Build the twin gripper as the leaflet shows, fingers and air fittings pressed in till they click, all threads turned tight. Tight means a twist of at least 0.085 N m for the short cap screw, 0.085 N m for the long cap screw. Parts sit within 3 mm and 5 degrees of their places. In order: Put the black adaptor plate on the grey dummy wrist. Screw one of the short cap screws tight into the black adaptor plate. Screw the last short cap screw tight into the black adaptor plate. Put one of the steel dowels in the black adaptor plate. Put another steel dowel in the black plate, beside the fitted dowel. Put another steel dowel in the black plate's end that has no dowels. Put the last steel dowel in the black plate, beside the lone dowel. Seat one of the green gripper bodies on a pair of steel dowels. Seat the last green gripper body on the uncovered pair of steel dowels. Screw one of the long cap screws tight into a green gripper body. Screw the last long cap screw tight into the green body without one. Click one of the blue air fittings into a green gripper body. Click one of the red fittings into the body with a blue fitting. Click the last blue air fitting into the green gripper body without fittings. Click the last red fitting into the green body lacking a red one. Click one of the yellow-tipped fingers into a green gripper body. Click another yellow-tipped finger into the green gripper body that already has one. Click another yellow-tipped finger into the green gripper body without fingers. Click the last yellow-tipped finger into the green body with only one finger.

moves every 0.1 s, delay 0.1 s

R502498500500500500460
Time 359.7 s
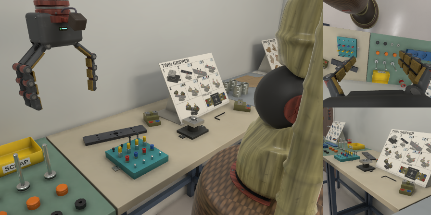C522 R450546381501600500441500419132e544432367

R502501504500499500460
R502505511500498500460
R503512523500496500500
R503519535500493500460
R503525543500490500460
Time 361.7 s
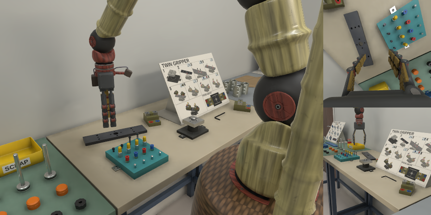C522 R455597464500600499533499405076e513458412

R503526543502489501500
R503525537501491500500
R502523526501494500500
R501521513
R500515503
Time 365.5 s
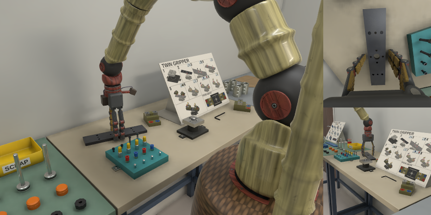C522 R456619479500600500545500411075e507474426

R501499500500500501460
R501498500500500501460
R501498499500500500460
R501498499500500500490
R501498499500500500490
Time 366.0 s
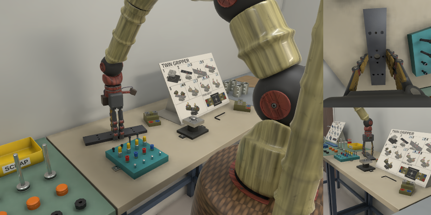C522 R456619479500600500545500411057e507474426

R501498499500500500490
hold
hold
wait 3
R501490500
R503482500
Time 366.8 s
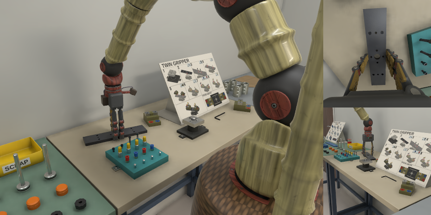C522 R456618479500600500545500411057e507473425

R513473501500499500500
R526469500500497500500
R539469500500496500500
R546472500500495500500
R549474502500494499500
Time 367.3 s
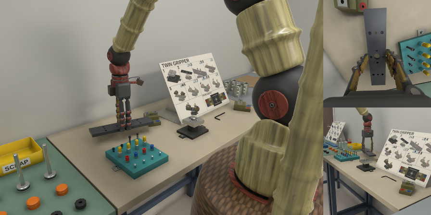C522 R468606479499600500549501413057e519461421

R548474505500493499500
R547474509500494499500
R547474512500495499500
R546473516500495499500
R545473519500495499500
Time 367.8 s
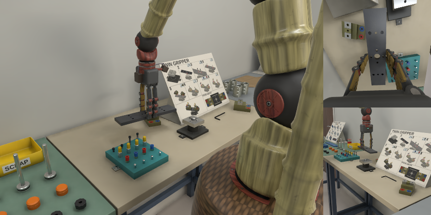C522 R493594483499600500559501419057e535451417

R543474523500494499500
R541476525500494499500
R538483525501494499500
R533494522501495499500
R524511515
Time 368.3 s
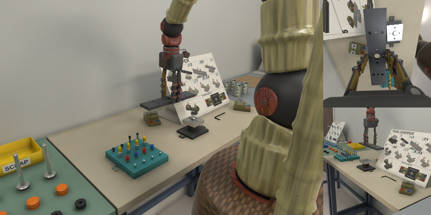C522 R515584495499600500567500426057e545449420

R515524510
R507527504
R502521501501499500500
R501510499
R501501498
